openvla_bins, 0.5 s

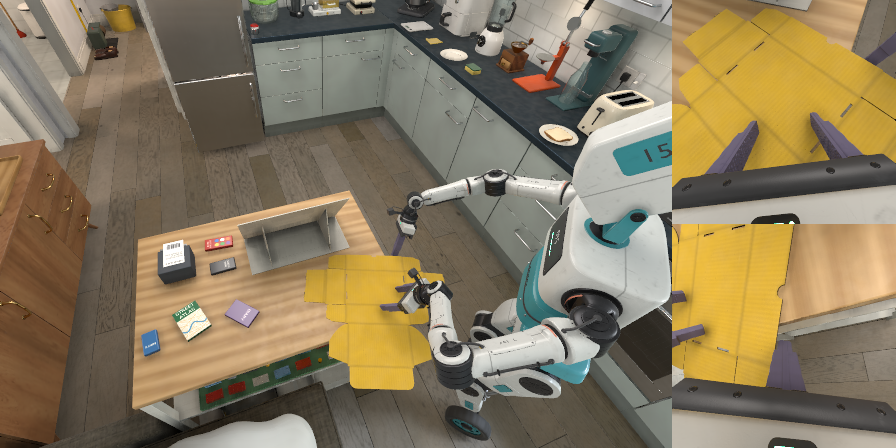R 249 135 1418, -25 88 40, 0 -41 91, 0. L 210 281 1256, -44 25 86, 65 -57 50, 90. Base. Camera 1913, 2 -65 -76

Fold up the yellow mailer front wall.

117 122 70 155 132 125 0 128 129 129 128 128 128 179 128 128 128
